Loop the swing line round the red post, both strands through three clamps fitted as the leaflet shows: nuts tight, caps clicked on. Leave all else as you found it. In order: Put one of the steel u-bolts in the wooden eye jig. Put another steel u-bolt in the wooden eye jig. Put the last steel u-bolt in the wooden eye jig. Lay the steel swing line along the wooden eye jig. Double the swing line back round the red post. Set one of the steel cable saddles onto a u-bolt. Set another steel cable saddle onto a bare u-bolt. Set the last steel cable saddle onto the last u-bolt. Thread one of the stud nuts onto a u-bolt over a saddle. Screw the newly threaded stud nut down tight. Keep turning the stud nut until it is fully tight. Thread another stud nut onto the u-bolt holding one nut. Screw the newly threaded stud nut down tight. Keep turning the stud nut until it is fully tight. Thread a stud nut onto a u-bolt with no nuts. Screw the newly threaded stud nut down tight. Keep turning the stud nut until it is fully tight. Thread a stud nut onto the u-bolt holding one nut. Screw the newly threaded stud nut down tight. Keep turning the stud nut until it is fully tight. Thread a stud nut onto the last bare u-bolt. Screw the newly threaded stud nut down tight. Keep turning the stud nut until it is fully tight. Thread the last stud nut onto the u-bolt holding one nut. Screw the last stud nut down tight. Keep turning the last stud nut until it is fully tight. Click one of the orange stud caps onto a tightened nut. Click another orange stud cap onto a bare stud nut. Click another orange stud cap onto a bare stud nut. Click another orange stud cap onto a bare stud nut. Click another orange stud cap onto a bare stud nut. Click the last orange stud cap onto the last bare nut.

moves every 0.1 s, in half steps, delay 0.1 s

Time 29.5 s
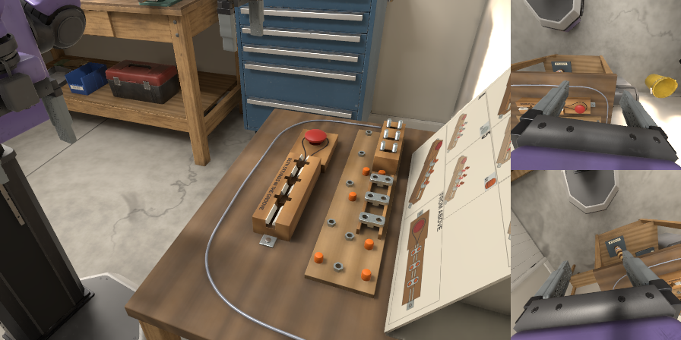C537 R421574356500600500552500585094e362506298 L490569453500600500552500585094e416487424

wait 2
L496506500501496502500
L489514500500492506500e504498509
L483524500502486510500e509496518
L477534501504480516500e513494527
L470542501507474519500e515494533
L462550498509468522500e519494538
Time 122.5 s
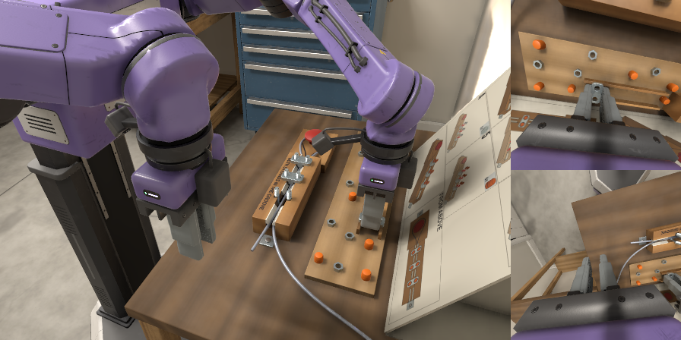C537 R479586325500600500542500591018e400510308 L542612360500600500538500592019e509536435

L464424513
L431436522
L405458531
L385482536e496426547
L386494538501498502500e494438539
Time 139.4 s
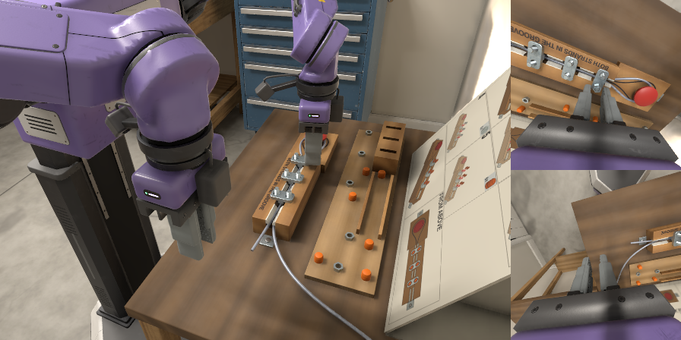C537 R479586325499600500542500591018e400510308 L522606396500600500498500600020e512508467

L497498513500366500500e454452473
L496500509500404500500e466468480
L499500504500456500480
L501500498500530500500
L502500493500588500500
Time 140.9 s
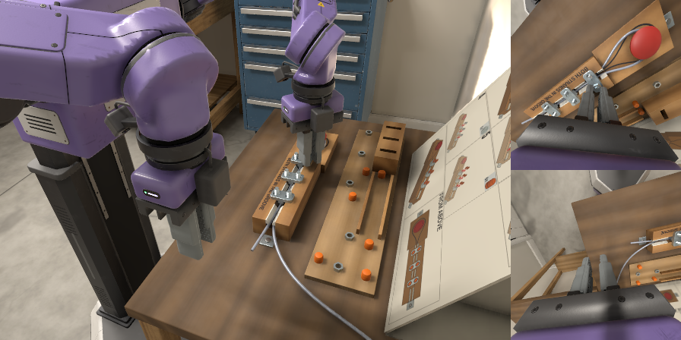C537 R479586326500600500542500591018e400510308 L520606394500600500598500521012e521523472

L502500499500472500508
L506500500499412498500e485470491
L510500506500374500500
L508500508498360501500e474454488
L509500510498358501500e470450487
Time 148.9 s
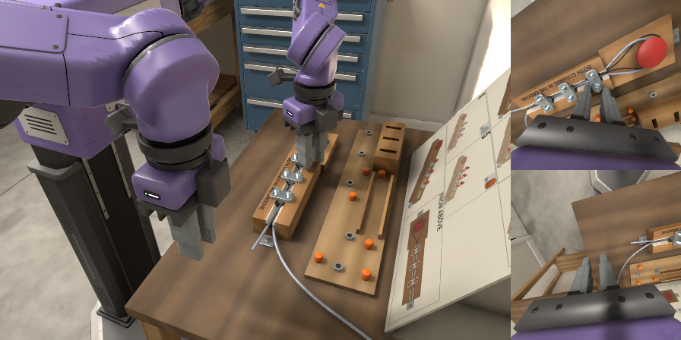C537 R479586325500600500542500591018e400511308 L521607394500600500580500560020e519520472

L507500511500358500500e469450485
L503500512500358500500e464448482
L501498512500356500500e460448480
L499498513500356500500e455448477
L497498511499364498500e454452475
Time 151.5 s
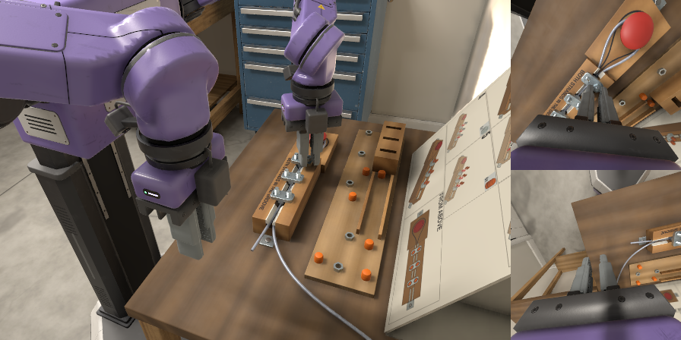C537 R479586326500600500542500591018e400511308 L520607394500600500598500517014e521524473

L510500508500358500500e477454490
L507500511500356500500e472450487
L505500513500358500500e467448486
L503498512500358500500e464446482
L501498512500358500500e460446480
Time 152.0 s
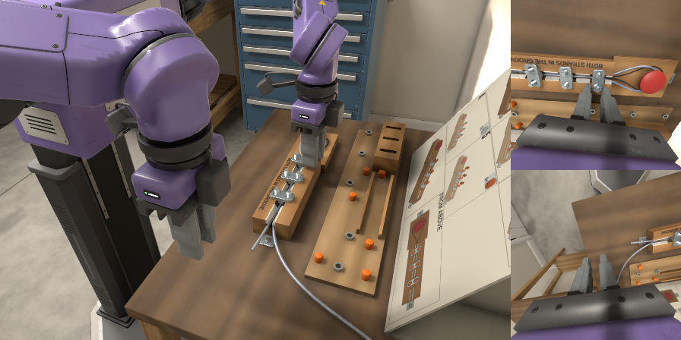C537 R479586325499600500542500591018e400510308 L522607396500600500529500596020e514512469

L499498513500358500500e457448476
L497500511500364500500e454452475
L498500509499404498500e466466482
L499500504499456498480
L501500498500530500500
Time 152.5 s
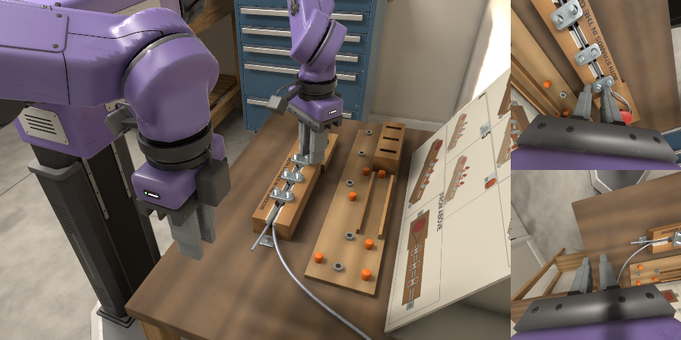C537 R479586325500600500542500591018e400510308 L521607398500600500442500581020e507503465

L504500493500588500500e532532519
L503500489501626502500
L503500487500640500500e546554527
L499500488500642500500e543556524
L496500486498642501500e539556521
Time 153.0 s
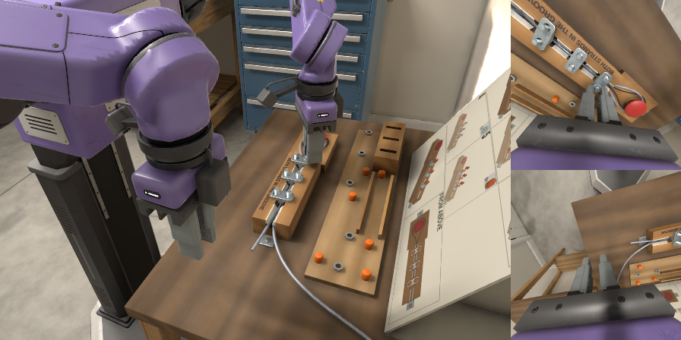C537 R479586325500600500542500591018e400510308 L522607396500600501497499600012e513509468

L495500489498642501500e534554518
L493500489500642500500e531552515
L491500490500642500500e528552513
L490502492500634500500e524548512
L493502496498596501500
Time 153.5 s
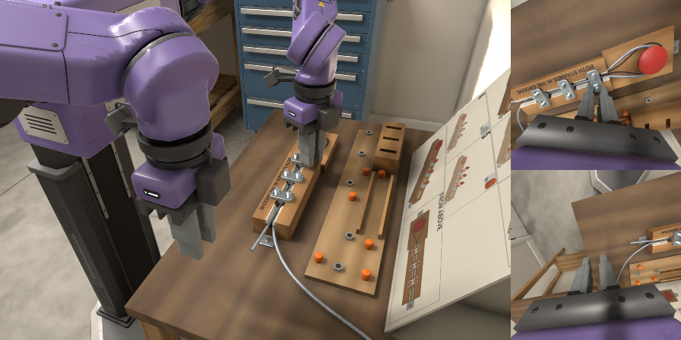C537 R479586325500600500542500591018e400510308 L521607394500600501585499553012e520521472

L497502497498544501510
L504502499500472500508
L507500502500412500500e485470491
L510498506500374500500
L508498508500360500500e477454490
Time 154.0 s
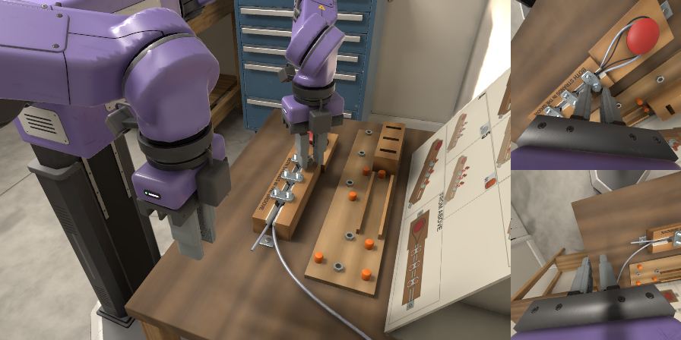C537 R479586325499600500542500591018e400510308 L521607394500600500590500543020e520521472

L507500511500358500500e472450487
L505500511500358500500e469450485
L505500511500358500500e465448484
L503498512500356500500e462448481
L499498513500356500500e457448476
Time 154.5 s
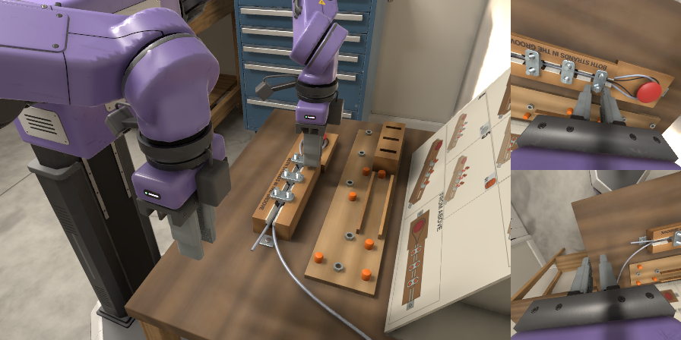C537 R479586325499600500542500591018e400510308 L522607396500600500519500598020e515512469

L497498513499364498500e456450474
L496500509499404498500
L499500504500456500480
L501500498500530500500
L504500493500588500500e532534519
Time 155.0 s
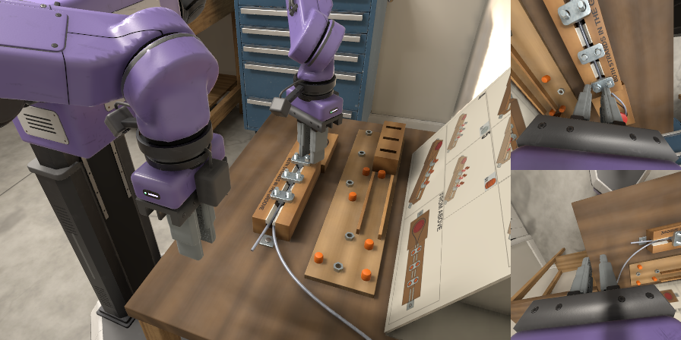C537 R479586325500600500542500591018e400510308 L521607398500600500441500581013e508504465

L503500489500626500500
L503500487500640500500e546556525
L500500485500644500500e541556522
L496500486500642500500e539556521
L495500487498642501500e534554518
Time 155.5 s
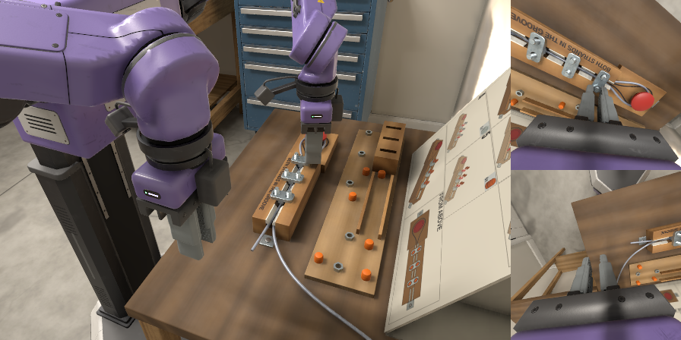C537 R479586325500600500542500591018e400510308 L522607396500600501517499598012e515512469

L493502489498642501500e529552517
L491502490499642502500e526552514
L490502492500634500500e523550510
L493500496500596500500
L497500497498544501510
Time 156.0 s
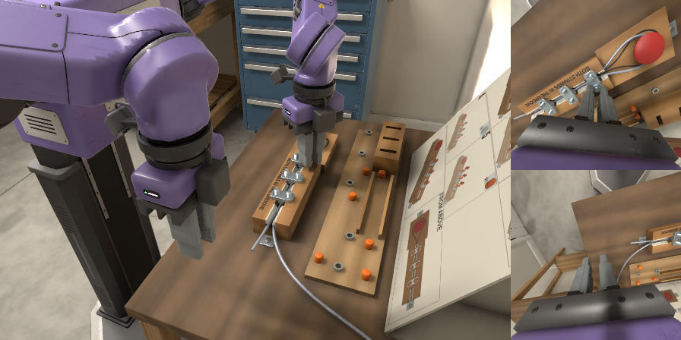C537 R479586326500600500542500591018e400510308 L520607394500600500594500535012e521523473

L502500499498472501508
L506500500500412500500e485468491
L508500506500374500500
L508500508500360500500e476452488
L509500510500358500500e474452488
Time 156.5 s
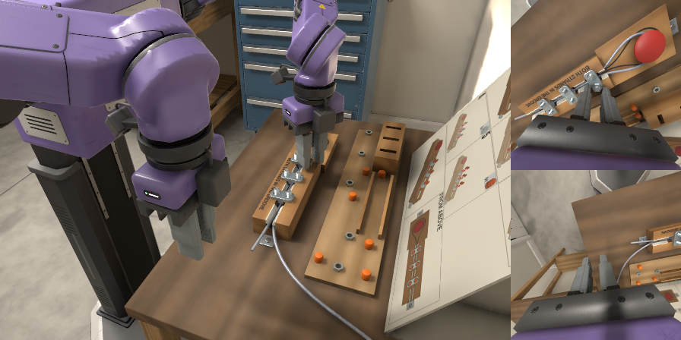C537 R479586325499600500542500591018e400510308 L521607394500600500580500561020e519519471

L507500511500358500500e471452485
L505500511500358500500e464448482
L501498512500358500500e460446480
L499498513500356500500e457448478
L497498511500364500500e457452476
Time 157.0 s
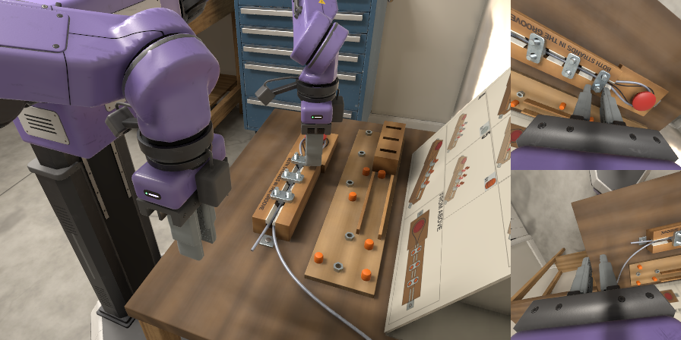C537 R479586325499600500542500591018e400510308 L522607396500600500498500600020e513510468

L498500509500404500500e468466481
L499500504500448500500e483482490
hold
hold
hold
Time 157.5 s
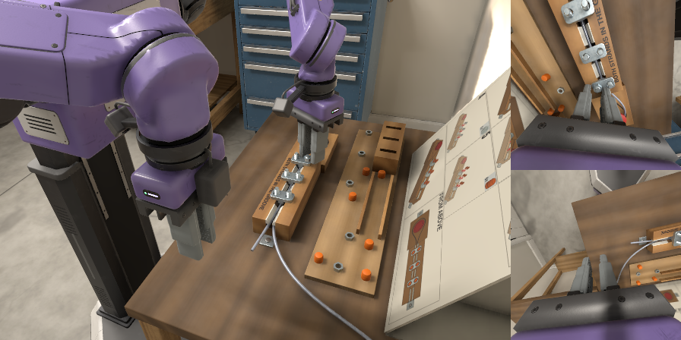C537 R479586325500600500542500591018e400510308 L522607398500600500438500579020e507504465

hold
L501500496500548500480
L502500493500594500500e532534521
L503500489500630500500
L503502489500640500500e544554526
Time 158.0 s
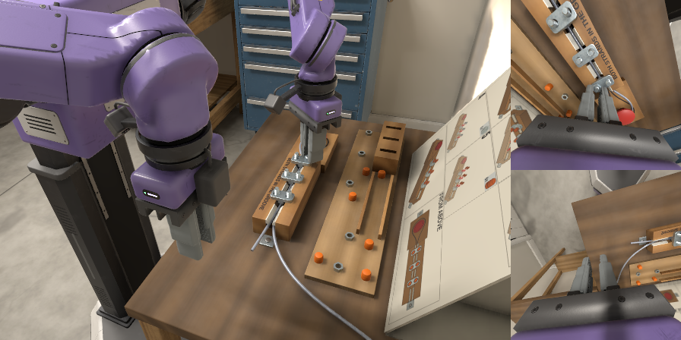C537 R479586325500600500542500591018e400510308 L522607397500600500466500594013e509506466

L499502488500642500500e541554522
L497500488500642500500e539556521
L495500489500642500500e533554516
L493502489498644501500e529552515
L492502492498644501500e526552514
